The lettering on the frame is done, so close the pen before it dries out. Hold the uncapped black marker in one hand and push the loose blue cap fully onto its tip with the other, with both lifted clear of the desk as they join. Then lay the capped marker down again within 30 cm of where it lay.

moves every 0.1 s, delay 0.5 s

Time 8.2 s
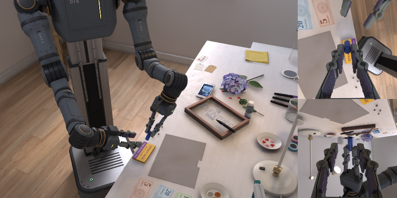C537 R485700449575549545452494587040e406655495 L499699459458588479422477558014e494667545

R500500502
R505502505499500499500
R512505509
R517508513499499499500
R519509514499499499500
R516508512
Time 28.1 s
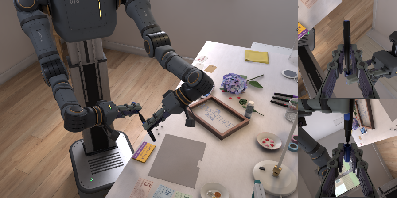C537 R486664450576530557455588514013e407650490 L499670436430571492445439442013e507633516

R498499497
R497498497
R496498497
hold
hold
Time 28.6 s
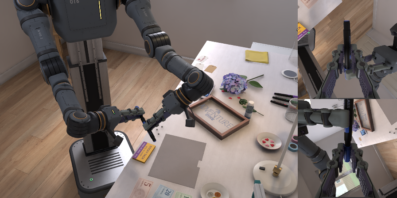C537 R489666446576530557455588514013e409645487 L499670436430571492445439442013e507633516

R499499500
R501499501
hold
hold
hold
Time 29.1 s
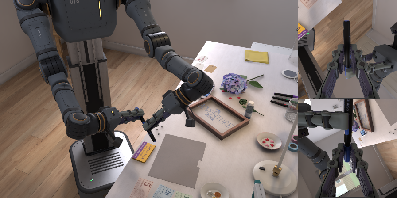C537 R488666445576530557455588514013e408644486 L499670435430571491446439442013e507633516

R500500500
R502501496
R506504490
R506504489e509442470
R505503490e507445475
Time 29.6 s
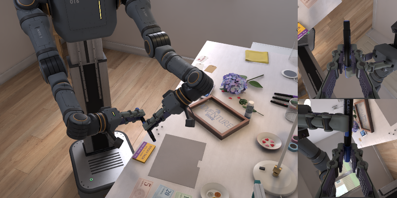C537 R489667445576530557455588514013e409643486 L499670436430571492445439442013e507633516

R502502493
hold
L493496507
hold
hold
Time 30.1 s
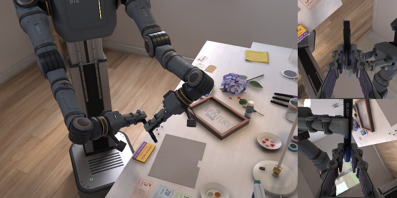C537 R491668442575529559455588514013e411630479 L500670434431572490446440442013e507633516

R499499500e498515505
R497498502e496530511
R496497505
R495497506
hold
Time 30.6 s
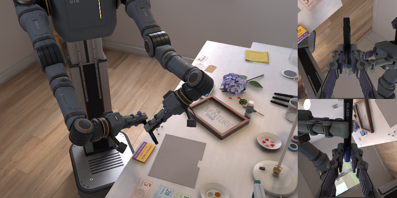C537 R491668442575529559455588514013e411626477 L500670434432572489445440442013e507633516

hold
hold
hold
hold
R497498504
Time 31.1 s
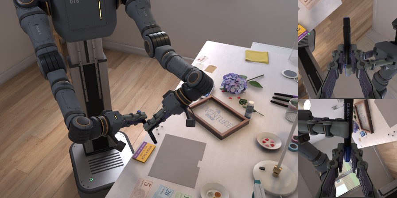C537 R490667443576530557454588514013e410638482 L499670435431571491445439443013e507633516

R496497505
hold
hold
R498498503
hold
hold
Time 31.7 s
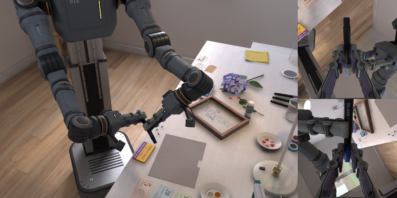C537 R490667443576530557454588514013e409639483 L499670435430571491445439443013e507633516

hold
hold
hold
R498499503
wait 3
R497497505
R494495510
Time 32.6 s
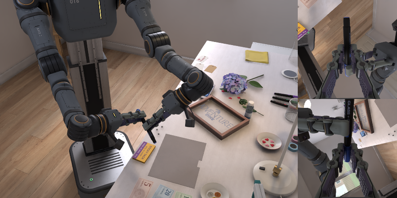C537 R490667444576530557455588514013e409641484 L499670436430571492445439442013e507633516

R490491518
R484488526
R478486532 L495498504
R474486533 L490498505
R472489529 L483499506
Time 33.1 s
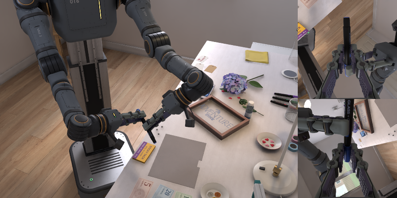C537 R490667444576530557455588514013e409643485 L499670436430571492445439442013e507633516

R472492521 L480499506
R477497511 L479499505
R483501501 L481499505
R492504492 L486499504
R500506488 L491499504
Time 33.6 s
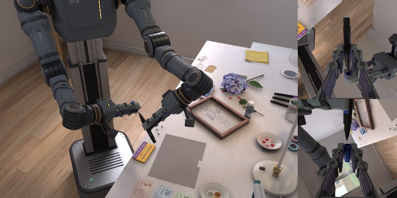C537 R483663454577531556454588514013e405657497 L498670436430571492445439442013e505635517

R503504490
R502502494
L499499502
hold
hold
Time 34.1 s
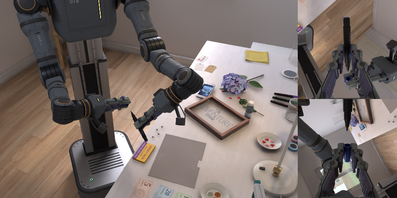C537 R476663456576530557455588514013e401658497 L491670438430571492445439442013e502641518

hold
R500499501
hold
R501499501
R501499501
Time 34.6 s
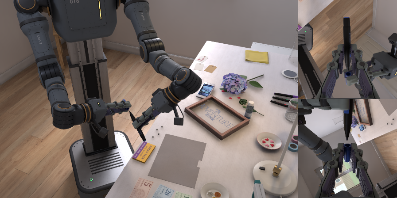C537 R476664453576530557455588514013e401657496 L490670438430571492445439442013e502641518

hold
hold
hold
R502501497500500501500
R504502493501501501500
R506503490
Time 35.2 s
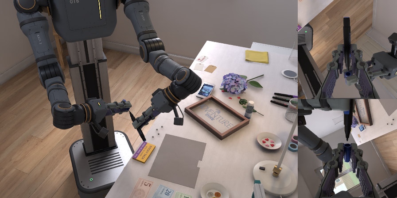C537 R477664453576530557455588514013e402657495 L490670438430571492445439442013e501641518

R506504490
R507505491
R507505493
R506504494
R504502495
R501501496
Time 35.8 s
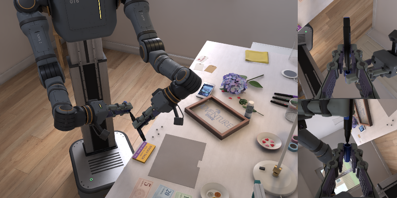C537 R478665451576530557454588515013e403654493 L490670438430571492445439442013e502641518

R498499497
R497499497
R496498497
hold
R498499498
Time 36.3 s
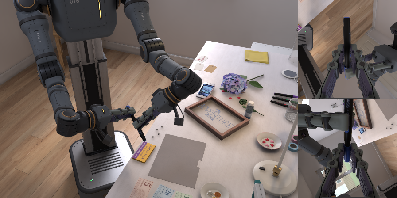C537 R481667447577530557454587515013e404651490 L491670438430571492445439443013e502641518

R500499500
R501500501
hold
hold
hold
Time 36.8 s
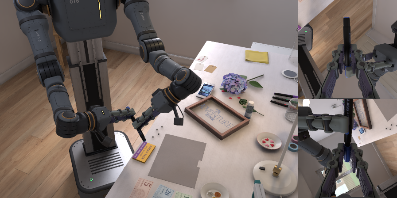C537 R480667446577530557454587515013e404650489 L490670438430571491445439442013e501641518

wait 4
R498499502
hold
hold
hold
R499499500
R500500499
R500500498 L499498502
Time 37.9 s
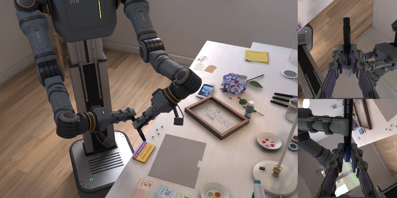C537 R481667446577531556454587515013e404650489 L490670438430571492445439442013e501641518

R500500498500501500500 L498498503500501500500
hold
R500499500499501501500
hold
R500499500
hold
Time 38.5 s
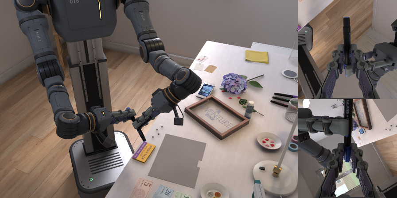C537 R481667446577530557454588515013e404649488 L490670438430571492445439442013e501641519

hold
L498498503501501501500
R500499499 L497497504
hold
R500500499499502500500
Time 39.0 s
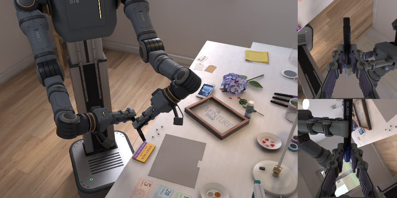C537 R481667445577531556454587515013e404649488 L490670438430571492445439443013e501641518

hold
hold
hold
hold
R500500498
L497497505501502502500
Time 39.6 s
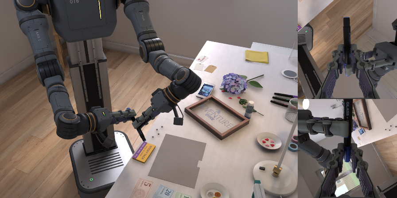C537 R481667445577531556454587515013e404649488 L490670438430571492445439442013e501641518

L496497505
hold
hold
R500501498499502501500
R500501497
L496497505
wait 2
